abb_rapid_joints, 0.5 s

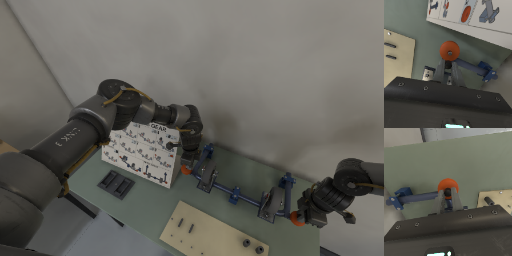R joints 77 50 -122 106 -51 -19 -118, 404 -364 102, 0 0 -100, -98 18 0, 17. L joints 81 3 -121 70 -57 2 60, 548 82 121, 0 -1 -100, 98 -18 1, 17. Torso joints 926. Base. Camera 130 11 816, 68 11 -73, 15 -99 0
T_ROB_R: MoveAbsJ [77.2,50.1,-121.6,106.3,-51.2,-18.7,-117.7], vmax, fine, tool0;
T_ROB_R: g_MoveTo 16.6;
T_ROB_L: MoveAbsJ [81.4,3.2,-121.4,70.0,-56.7,2.0,59.5], vmax, fine, tool0;
T_ROB_L: g_MoveTo 16.5;
Set_torso [926.0];
Set_base [0.0,0.0,0.0];

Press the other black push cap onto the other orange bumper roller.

T_ROB_R: MoveAbsJ [77.8,50.4,-121.4,106.9,-51.8,-18.4,-117.4], vmax, fine, tool0;
T_ROB_R: g_MoveTo 31.6;
T_ROB_L: MoveAbsJ [80.1,4.5,-122.3,68.2,-55.5,2.7,56.8], vmax, fine, tool0;
T_ROB_L: g_MoveTo 0.2;
